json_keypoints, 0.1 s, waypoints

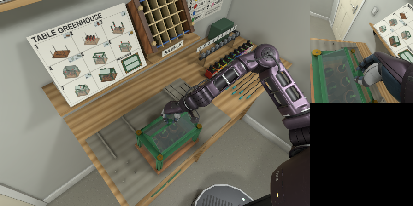R 547 -121 244, -1 4 -100, 99 11 0, 14, tips 12 24 104, 20 50 106, 5 52 105, -8 36 47, -18 35 42. Base. Camera 470 301 926, 20 -57 -80, -94 -35 2
{"arm": {"points": [547.9, -125.6, 363.5, 530.1, -123.2, 243.6, 564.3, -119.5, 243.5], "thumb": [11.8, 23.7, 104.2], "index": [19.8, 49.5, 105.7], "middle": [5.2, 51.9, 105.0], "ring": [-8.1, 35.7, 47.2], "little": [-18.5, 35.4, 42.4]}, "base": [0.0, 0.0, 0.000]}

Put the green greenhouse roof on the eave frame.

{"arm": {"points": [542.2, -122.0, 359.5, 534.3, -120.3, 239.4, 554.2, -118.1, 239.8], "thumb": [12.6, 36.1, 100.4], "index": [19.2, 43.8, 103.6], "middle": [4.7, 46.4, 103.1], "ring": [-8.2, 35.3, 47.6], "little": [-18.2, 35.5, 42.3]}, "base": [0.0, 0.1, 0.001]}
